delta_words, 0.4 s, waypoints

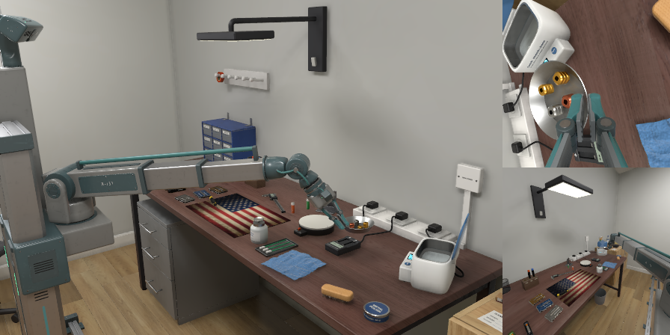R 265 601 1378, 59 79 -16, -80 53 -28, 5. Base. Camera 786, -1 28 96, 100 3 0

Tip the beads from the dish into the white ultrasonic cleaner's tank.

R right 0 tipaway 0 close 5 B500403499
